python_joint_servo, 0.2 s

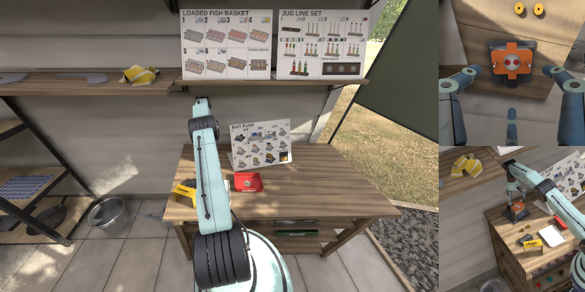R joints 83 62 38 9 80 -66, 76 -687 151, 0 2 -100, 95 -31 0, 114, tips 0 -65 147, 56 33 147, -56 32 147. Torso joints 256. Base. Head -90 38. Camera -26 123 718, 0 -79 -61, -100 0 0
arm.servo_j([1.444, 1.088, 0.656, 0.162, 1.397, -1.155])
arm.gripper.move(0.114)
arm.move_thumb(0.000, -0.065, 0.147)
arm.move_index(0.056, 0.033, 0.147)
arm.move_middle(-0.056, 0.032, 0.147)
torso.move(0.256)
base.move(0.000, 0.000, 0.000)
head.move(-1.567, 0.655)

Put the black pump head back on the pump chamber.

arm.servo_j([1.433, 0.977, 0.842, 0.163, 1.311, -1.157])
arm.gripper.move(0.113)
